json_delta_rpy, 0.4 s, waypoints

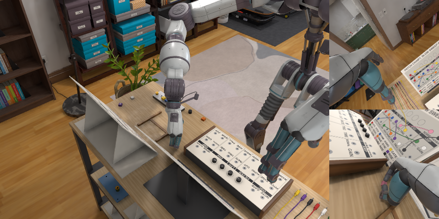R 719 -22 4, 0 0 -100, 61 79 0, 3, tips 24 40 133, 27 73 135, 9 54 89. L 771 487 483, 0 0 -100, -100 0 0, 119, tips 22 14 152, 30 -130 154, 6 -130 154. Base. Camera 1186 669 936, -38 -65 -66, -86 52 -1

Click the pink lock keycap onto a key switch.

{"right": {"position": {"x": -1.4, "y": -2.9, "z": 14.8}, "grip": 0.00, "thumb": {"thumb_x": 0.8, "thumb_y": 6.9, "thumb_z": -2.8}, "index": {"index_x": 1.1, "index_y": -7.0, "index_z": -3.0}, "middle": {"middle_x": 0.0, "middle_y": 0.1, "middle_z": -6.3}}, "left": {"position": {"x": -0.4, "y": -0.1, "z": 0.1}}, "base": {"forward": -0.1, "left": 0.0, "turn_left": 0.0}}
